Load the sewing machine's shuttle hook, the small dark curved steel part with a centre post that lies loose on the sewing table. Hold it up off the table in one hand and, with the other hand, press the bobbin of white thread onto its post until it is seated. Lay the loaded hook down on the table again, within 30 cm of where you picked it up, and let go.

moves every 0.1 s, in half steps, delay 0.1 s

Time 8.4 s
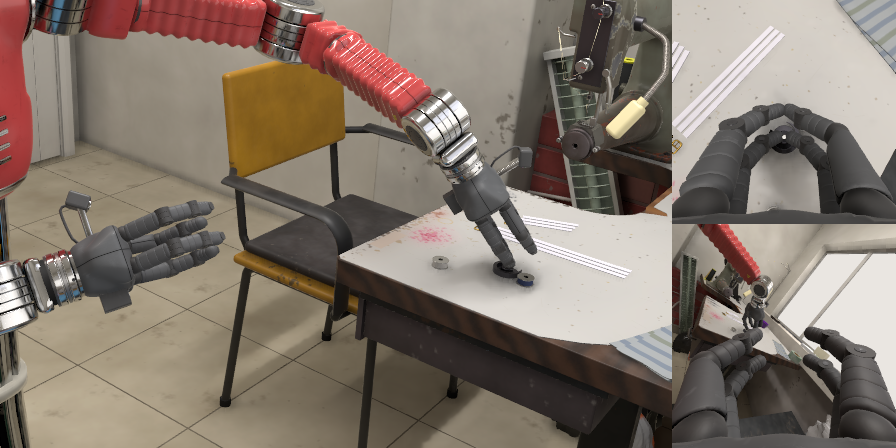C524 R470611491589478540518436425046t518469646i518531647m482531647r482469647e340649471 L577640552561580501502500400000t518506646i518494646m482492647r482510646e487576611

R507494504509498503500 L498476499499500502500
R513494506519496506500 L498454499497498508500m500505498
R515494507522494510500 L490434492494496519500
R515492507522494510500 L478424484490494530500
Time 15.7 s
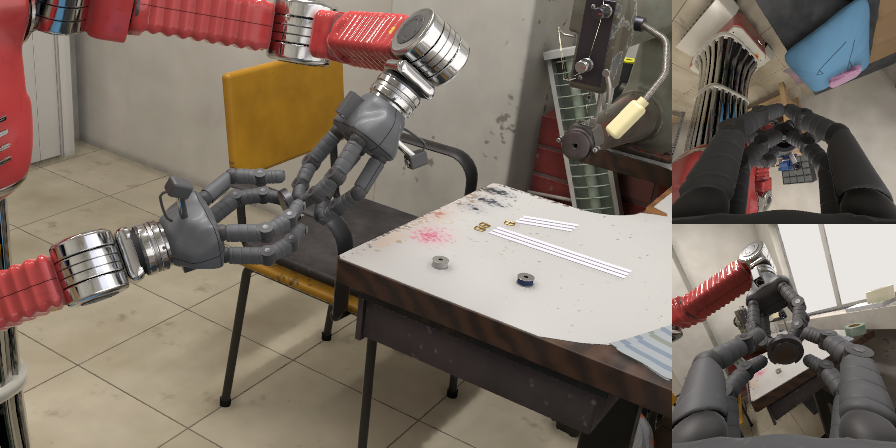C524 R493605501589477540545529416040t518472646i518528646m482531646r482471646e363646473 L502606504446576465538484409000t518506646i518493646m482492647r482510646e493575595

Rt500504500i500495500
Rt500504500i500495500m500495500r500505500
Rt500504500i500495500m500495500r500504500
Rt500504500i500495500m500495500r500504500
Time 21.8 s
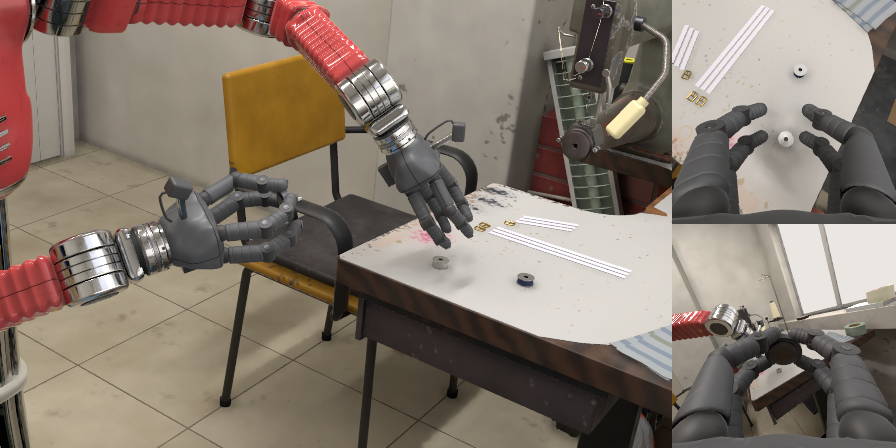C524 R493605501589478540545529416008t521490643i518514644m482520646r482479646e363646473 L553633555560579493488500401038t518527647i518473647m482473647r482527646e476570628

L493540496
L496534499e504504495
L497524501
L500514500
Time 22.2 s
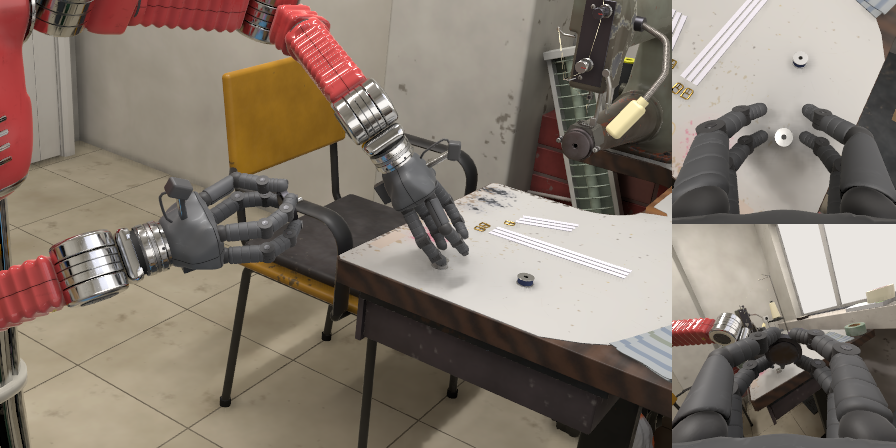C524 R493605501589478540545529416008t521490643i518514644m482520646r482479646e363646473 L552641554560580493488500401038t518527647i518473647m482473647r482527646e477572627

L497508501
hold
hold
hold
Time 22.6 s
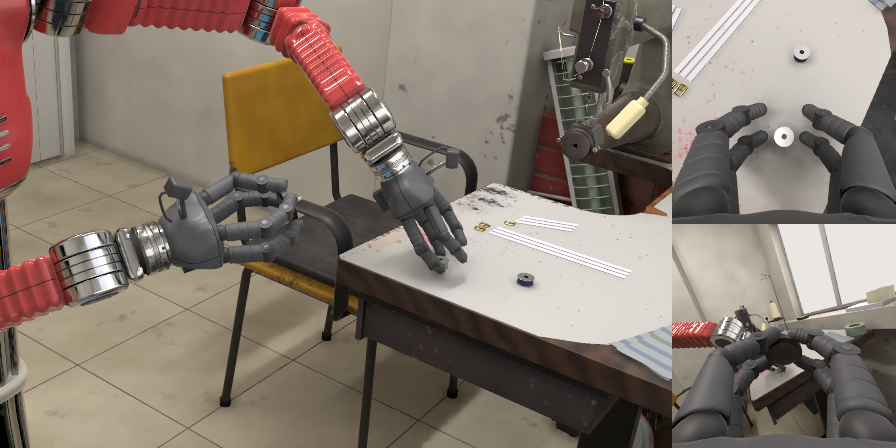C524 R493605501589477540545529416008t521490643i518514644m482520646r482479646e363646473 L552643554560579493488500401038t518527647i518473647m482473646r482527646e477572627

L500498500
L500496500t500497500i500502500m500502500r500499500
Lt500494500i500505500m500505500r500495500
Li500505500
Lt500494500i500505500m500505500r500495500
Lt500494500i500505500m500505500r500496500
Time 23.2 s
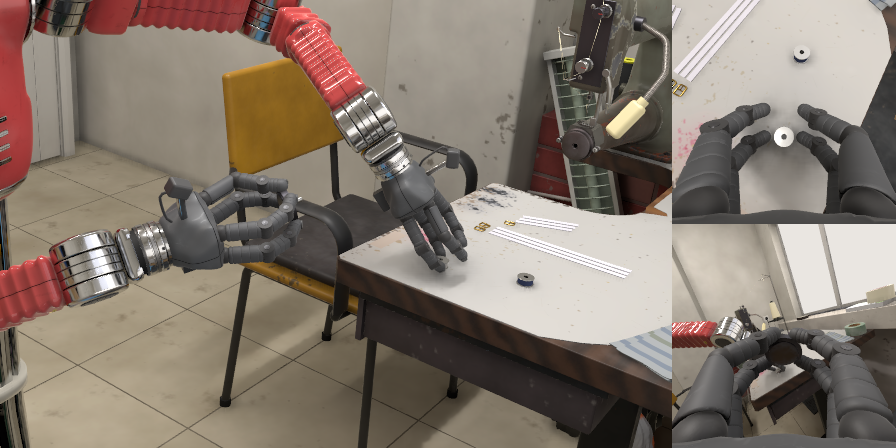C524 R493605501589478540545529416008t521490643i518514644m482520646r482479646e363646473 L552643554560579493488500401029t518522647i518477647m482477646r482523646e477572627

Lt500494500i500505500m500505500r500496500
Lt500494500i500505500m500505500r500496500
Lt500494500i500505500m500505500r500496500
Lt500494500i500505500m500501500r500501500
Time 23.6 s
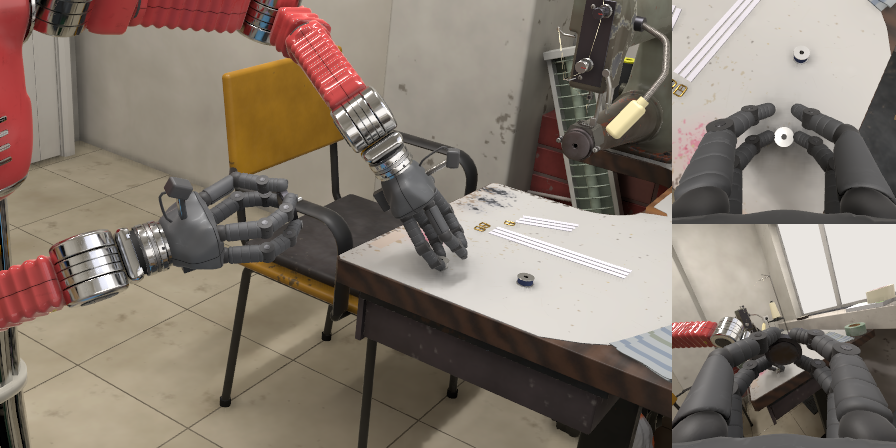C524 R493605501589478540545529416008t521490643i518514644m482520646r482479646e363646473 L553643554560579493488500401015t518514647i518483647m482482647r482519647e477572627

Lt500494500i500505500m500499500r500501500
Lt500494500i500505500m500499500
Lt500495500i500505500r500499500
Li500506500
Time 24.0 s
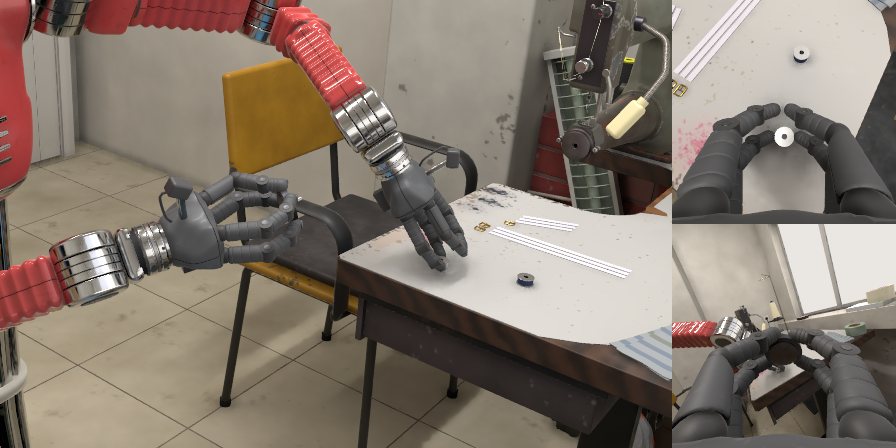C524 R493605501589478540545529416008t521490643i518514644m482520646r482479646e363646473 L553643554560579493488500401002t518506647i518489647m482481647r482520647e477572627

Li500506500
L498494499t500497498i500504498m500505498r500496498
L498478499499500502500t500488494i500515492m500517494r500483494
L498456499497498508500t500493497i500507496m500509497r500492497
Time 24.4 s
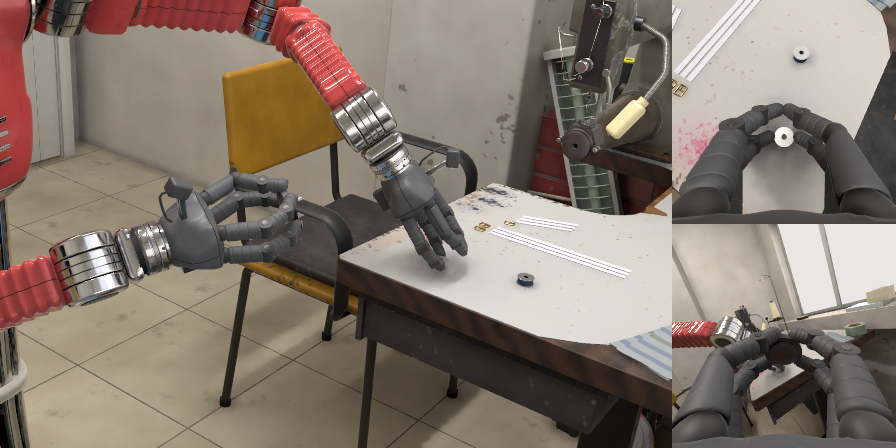C524 R493605501589478540545529416008t521490643i518514644m482520646r482479646e363646473 L552642554560580493488500401000t518505647i518492647m482483646r482519646e477572627

L496440492496494518500t500496499i500504498m500505499r500496499
L489434482494492530500
L482434473492492535500t500497499i500504498
L476436464492492537500t500498498
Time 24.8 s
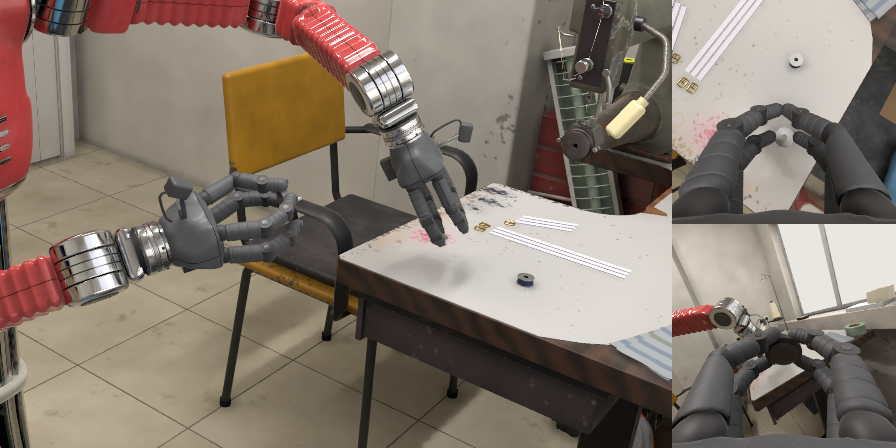C524 R493605501589477540545529416008t521490643i518514644m482520646r482479646e363646473 L551631552548588492493495400000t518504647i518491647m482483647r482519646e478570626

L471442461492490535500
L467444453492490535500
L464448452492490535500
L462452451492492535500
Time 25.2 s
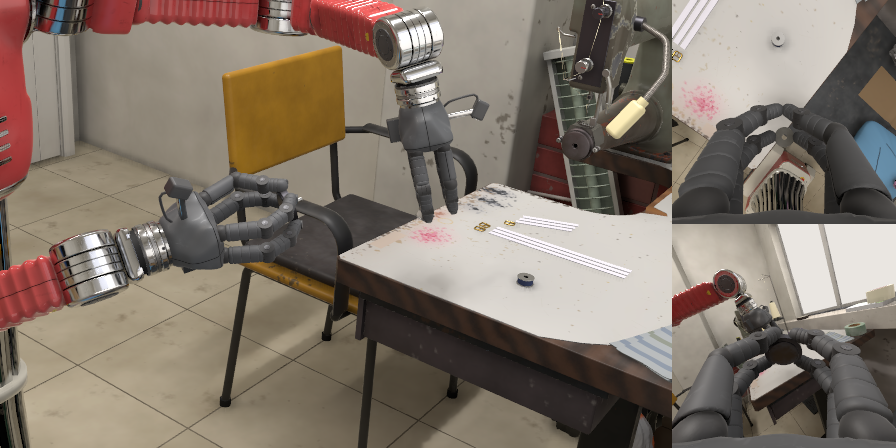C524 R493605501589478540545529416008t521490643i518514644m482520646r482479646e363646473 L544619543525596489501488401000t518504646i518492646m482483647r482519646e483569619

L460456449492492535500
L457458447492490535500e526490450
L455460445492490535500
L453462446492490537500
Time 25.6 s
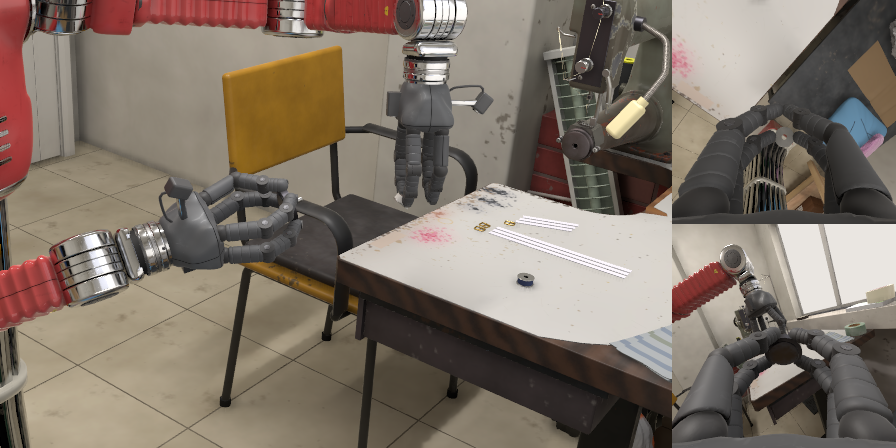C524 R493605501589477540545529416008t521490643i518514644m482520646r482479646e363646473 L534610530498599484513484402000t518504646i518492646m482483647r482519646e490567607

L451468445492492537500
L449470445492492537500
L447474446492490535500
L445480450492490535500i500503498
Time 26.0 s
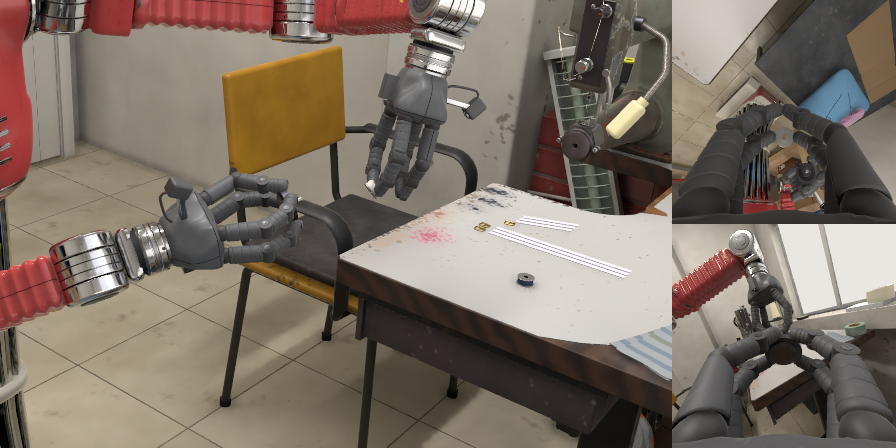C524 R493605501589478540545529416008t521490643i518514644m482520646r482479646e363646473 L524605520476595478522483404000t518504646i518492646m482483647r482519646e492567600

L443486451492490535500
L441494455493492533500
L445502462494494525500
L452506473496496518500
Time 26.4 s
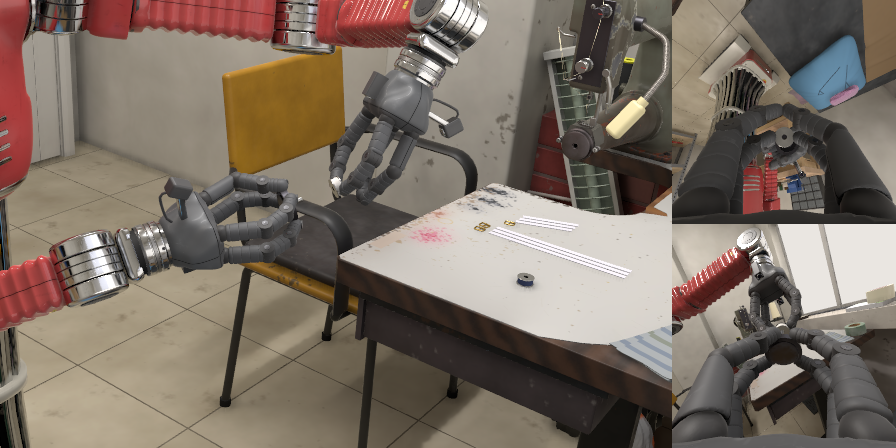C524 R493605501589478540545529416008t521490643i518514644m482520646r482479646e363646473 L512603510456585471532485406000t518504646i518491646m482483647r482519646e494570594

L465506484497498508500
L475504492
L488502498
hold
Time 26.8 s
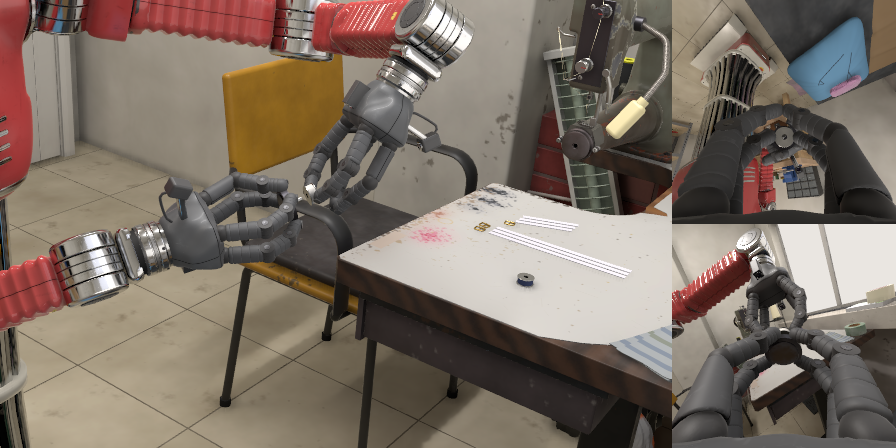C524 R493605501589478540545529416008t521490643i518514644m482520646r482479646e363646473 L505604507452582469534485407000t518504646i518491646m482483647r482519646e493572594

L498498499t500498499
hold
hold
L496498501
L494500500
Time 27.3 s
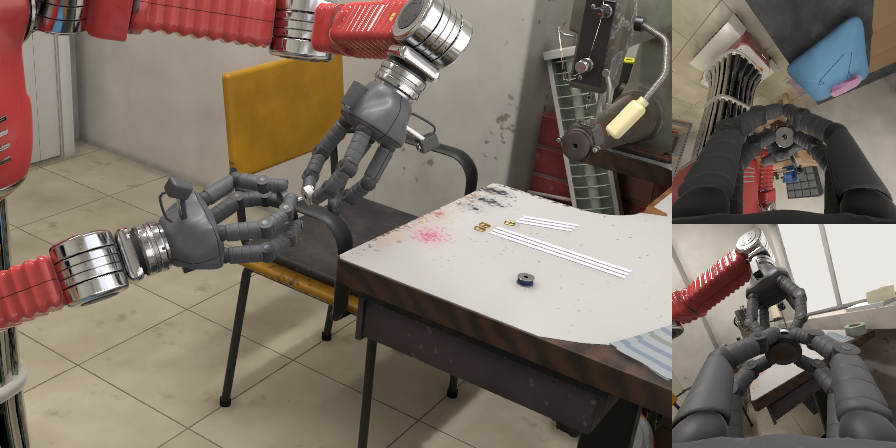C524 R493605501589478540545529416008t521490643i518514644m482520646r482479646e363646473 L505604506452582469534485407000t518504646i518491646m482483647r482519646e493573594

L492500499
L494500500
L494500498
hold
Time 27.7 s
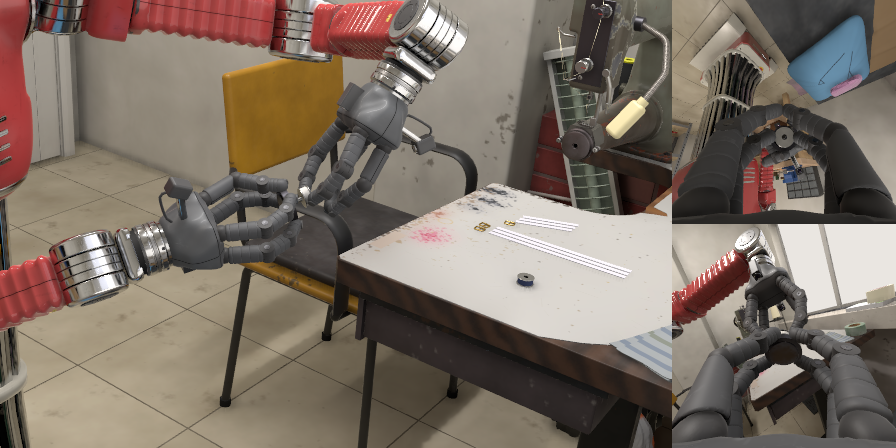C524 R493605501589478540545529416008t521490643i518514644m482520646r482479646e363646473 L504605506452582469534485407000t518504646i518491646m482483647r482519646e493573594

hold
L496498501
hold
hold
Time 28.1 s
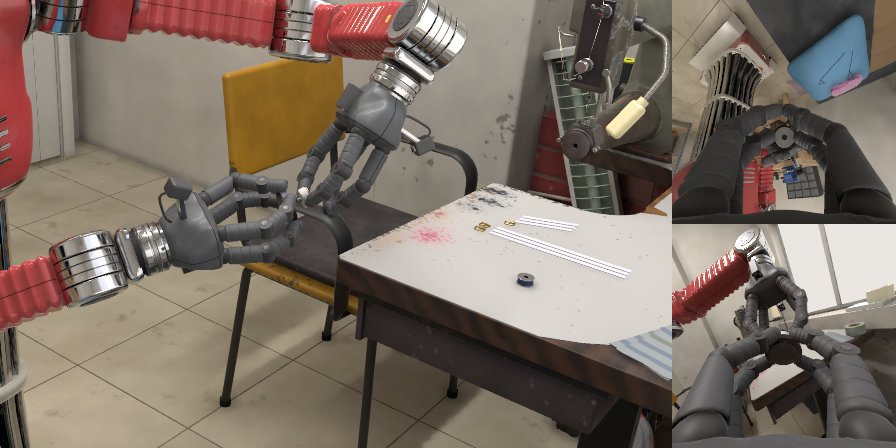C524 R492605501589478540545529416008t521490643i518514644m482520646r482479646e363646473 L504605506452582469534485407000t518504646i518491646m482483647r482519646e493573594

L497498501
L496498499
L496498499
hold
hold
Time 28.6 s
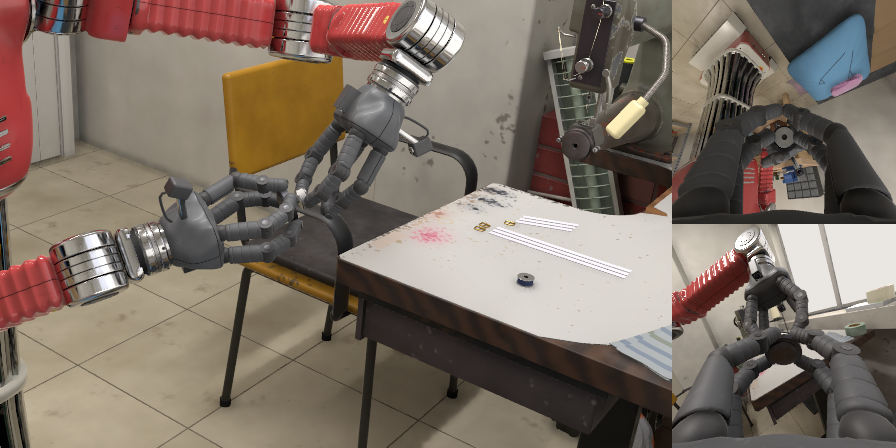C524 R493605501589478540545529416008t521490643i518514644m482520646r482479646e363646473 L503605505452582469534485407000t518504646i518491646m482483647r482519646e493573594

L494498500i500504499
L490500499
L487502495
L489502496
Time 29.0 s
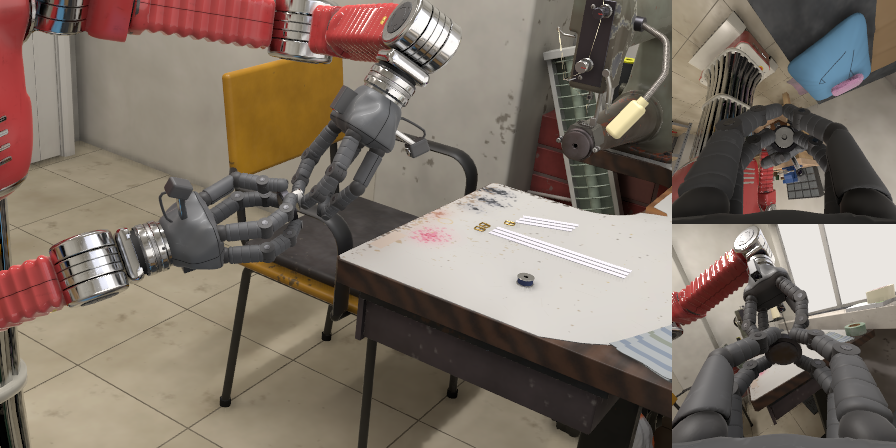C524 R493605501589477540545529416008t521490643i518514644m482520646r482479646e363646473 L502606505452582469534485407000t518504646i518491646m482483647r482519646e493573595

L489500496
L489500496
L489500496
L489500496
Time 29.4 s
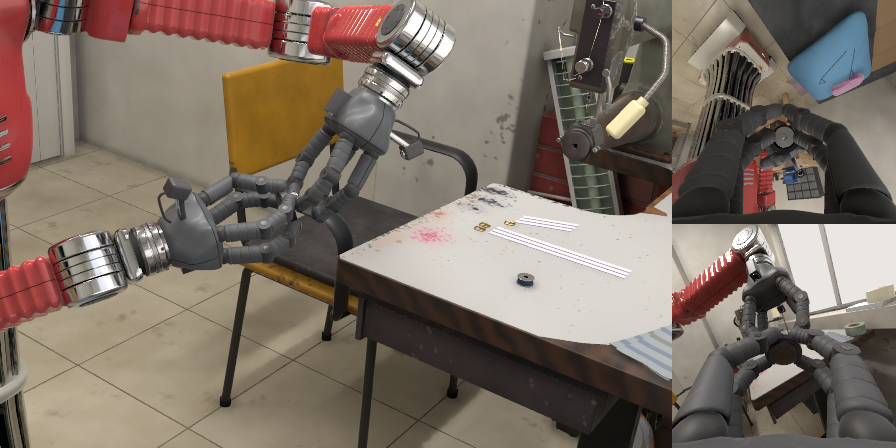C524 R492606501589478540545529416008t521490643i518514644m482520646r482479646e363646473 L500606504452582469534485407000t518504646i518491646m482484646r482519646e493574595

L489500496
Lm500504499
hold
R505494504
L492500499
L497498501
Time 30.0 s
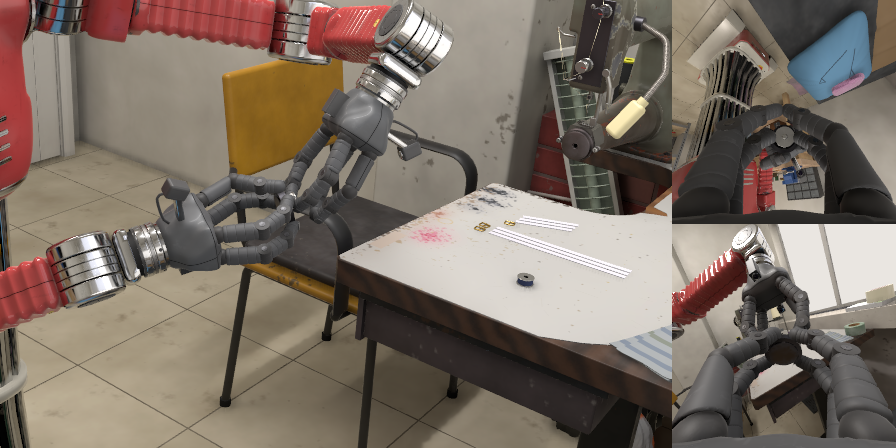C524 R492606500589478540545529416008t521490643i518513644m482520646r482479646e362646473 L500606504453582469534485407000t518504646i518491646m482484646r482519646e493574595

L501496503502500501500
L501496503513496506500
L499496502526490511500
L498496499533488513500e510486457
